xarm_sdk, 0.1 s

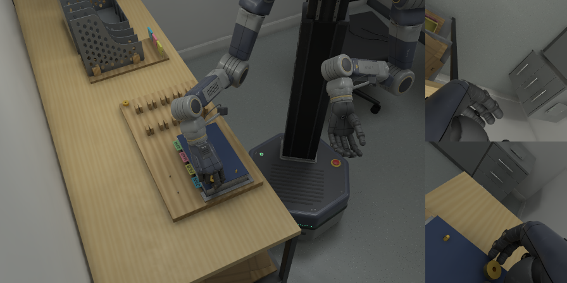R 526 -298 841, -1 -1 -100, 77 64 -1, 31, tips 15 24 124, 23 70 125, 6 70 125, -10 40 65, -21 39 59. L 460 103 979, 94 34 2, -4 6 100, 30, tips 15 -24 124, 21 -69 126, 4 -69 125, -13 -70 122, -28 -72 109. Base. Camera 1238 -129 1843, -64 -15 -75, -18 98 -3
right.set_servo_cartesian([525.8, -297.7, 840.8, -179.3, 0.3, 129.7])
right.set_gripper_position(272)
right.move_thumb(14.9, 24.2, 123.9)
right.move_index(23.5, 70.0, 125.0)
right.move_middle(6.1, 69.7, 125.2)
right.move_ring(-9.8, 40.3, 65.4)
right.move_little(-21.4, 39.2, 59.4)
left.set_servo_cartesian([459.5, 102.7, 979.5, 89.1, 3.9, 110.0])
left.set_gripper_position(264)
left.move_thumb(15.2, -24.2, 124.5)
left.move_index(21.0, -69.0, 125.6)
left.move_middle(4.0, -69.1, 125.3)
left.move_ring(-12.5, -69.8, 121.7)
left.move_little(-27.6, -71.6, 109.0)
base.move(0.0, 0.0, 0.0)

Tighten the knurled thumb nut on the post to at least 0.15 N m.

right.set_servo_cartesian([527.0, -298.3, 841.9, -179.7, 0.0, 157.2])
right.set_gripper_position(199)
right.move_thumb(14.9, 28.0, 123.9)
right.move_index(23.5, 66.0, 125.0)
right.move_middle(6.1, 64.9, 125.2)
right.move_ring(-9.9, 40.4, 65.5)
right.move_little(-21.2, 39.1, 59.8)
left.set_servo_cartesian([459.3, 102.8, 979.5, 89.1, 3.9, 110.0])
left.set_gripper_position(265)
left.move_thumb(15.3, -24.0, 124.5)
left.move_index(20.9, -68.9, 125.6)
left.move_middle(4.1, -69.2, 125.3)
left.move_ring(-12.5, -69.5, 121.7)
left.move_little(-27.7, -71.8, 109.0)
base.move(-0.1, 0.0, 0.0)
